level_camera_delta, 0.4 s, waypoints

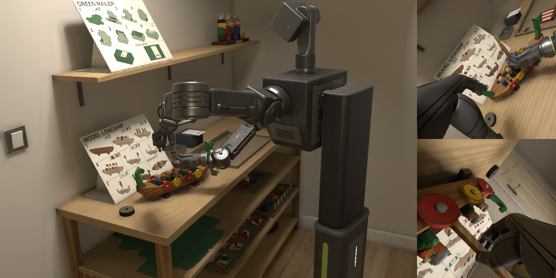R -161 598 1600, -71 -2 71, -71 10 -70, 8, tips 13 29 105, 19 51 106, 5 50 106, -8 35 48, -18 35 44. L -165 478 1359, 0 100 0, 51 0 -86, 81, tips 12 10 103, 19 -89 104, 5 -90 105, -8 -34 55, -18 -33 50. Base. Camera 1574, -1 30 95, 100 4 0

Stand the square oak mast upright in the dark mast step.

R500500500500500500503t500499500i500502500m500501500r500500500l500500500 L500500500500500500472t500481501i501519501m500517500r500500500l499500499 B500500500
